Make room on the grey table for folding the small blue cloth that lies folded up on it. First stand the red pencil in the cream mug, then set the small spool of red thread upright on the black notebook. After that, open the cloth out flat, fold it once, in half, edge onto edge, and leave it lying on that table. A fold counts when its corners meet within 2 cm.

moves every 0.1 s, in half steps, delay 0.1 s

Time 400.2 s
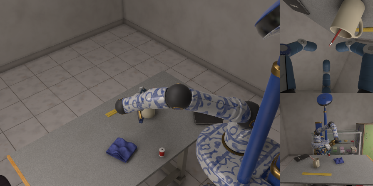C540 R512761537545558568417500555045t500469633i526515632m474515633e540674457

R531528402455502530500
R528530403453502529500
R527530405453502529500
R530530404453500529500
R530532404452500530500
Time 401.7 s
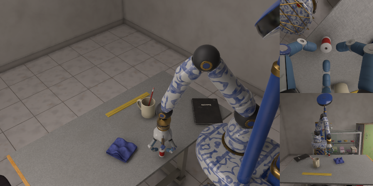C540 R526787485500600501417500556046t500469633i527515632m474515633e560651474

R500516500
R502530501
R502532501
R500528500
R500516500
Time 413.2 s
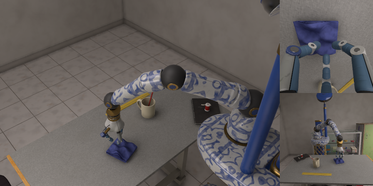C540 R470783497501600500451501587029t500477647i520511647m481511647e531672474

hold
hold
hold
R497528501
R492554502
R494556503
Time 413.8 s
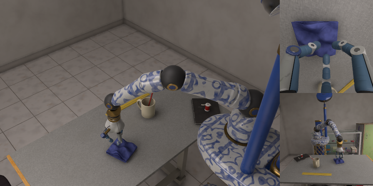C540 R469787497500600500451501587029t500477647i520511647m481511647e530677475

R499544502
R501524498
hold
hold
hold
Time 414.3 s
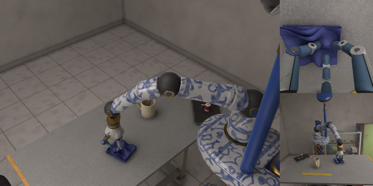C540 R469795497500600500451500587030t500477647i520512646m480511647e529681475

hold
hold
Ri501501500
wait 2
R500502500t500506499i496498500m504498500
hold
R500502500t500506500m504498500
Rt500504500i496498500m505497500
R502502501t500504500i496498500m505497500
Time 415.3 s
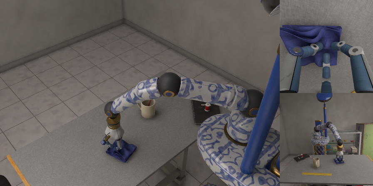C540 R469795497500600500451500587020t500483647i516510646m484509647e529682475

Rt500505500i496498500m505497500
Rt500505500i496497500m505497499
Rt500505500i496497500m505497499
Rt500505500i496497500m505497500
Rt500505500i495497500
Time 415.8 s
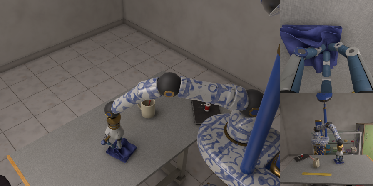C540 R469795497500600500451500587007t500490647i511506647m490506647e529682475

R500502500t500506500i495497500m505497500
Rt500506499i495497499m506496499
R500500500t500507499i494497499m506496499
Rt500503498i493496498m503498498
R500502500t500510495i490494494m511493493
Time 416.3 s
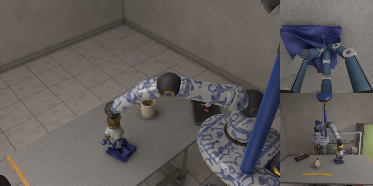C540 R469795497500600500451500587003t500492649i509505649m492505649e529682475

Rt500521488i477486483m524486483
Rt500530480i467481471m534480471
Rt500531478i465479467m535479467
hold
Ri465479468
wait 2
R503480499
R505456499
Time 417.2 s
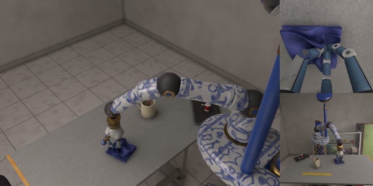C540 R469795497500600500451501587000t500493648i508505648m494505648e529680475

R506436497m533478468
R509422496
R510418494
R508424493
R505454496
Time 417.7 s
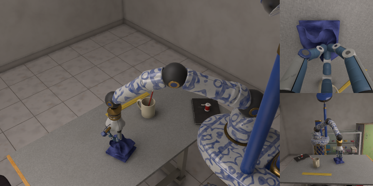C540 R471776496500600500451500587000t500493648i508505648m495505647e535665473

hold
hold
R502500501
hold
hold
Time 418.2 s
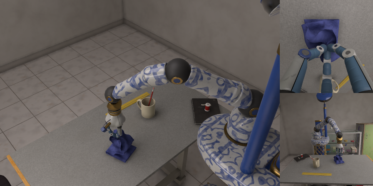C540 R471772496500600500451500587000t500493648i508505648m495505647e535664473

hold
hold
hold
R499470497489514498500
R497436494479530497500
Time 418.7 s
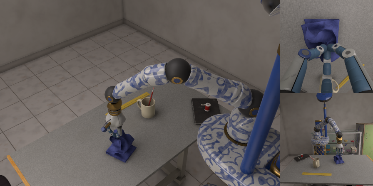C540 R471769495501600496455503589000t500493648i508505648m495505647e536663474

R495418493471538495500
R496414491467542493500
R496410491467544493500
R496406491466544494500
R497402489466542494500
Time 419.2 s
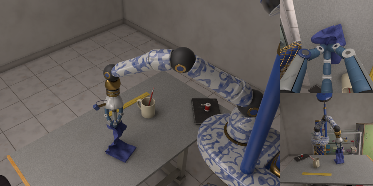C540 R470745492498595468493532595000t500493648i508505648m495505647e541655483

R496400486466542494500
R497394485467544493500
R496388484467544493500
R496382484466542494500
R495378481466540494500e534464501
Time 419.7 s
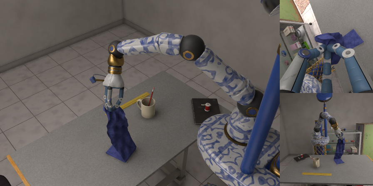C540 R468714487484581444532558575000t500493648i508505648m495506647e550646487

R494374478469538494500
R495376476471536495500
R495376476472536496500
R495376476472534496500
R494376474474534497500
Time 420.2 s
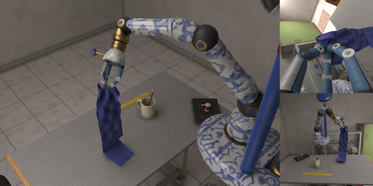C540 R466679480465565433556572541000t500493648i508505648m496506647e561635485

R494376471475534495500
R488382456475532495500
R480396435477528496500
R471428410483520497500
R466454390488514500500
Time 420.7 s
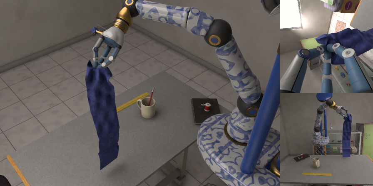C540 R461650465449554432566574509000t500494648i508505648m496506647e568629479

R462474381493508500500
R462486379496506500500
R462492386
R468492399499504502500
R481496441
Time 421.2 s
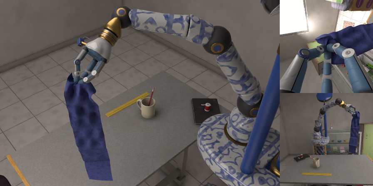C540 R451645433446551433567574503000t500494648i508505648m496506647e564632469

hold
R501500503497500501500
hold
hold
R500506500e501500491
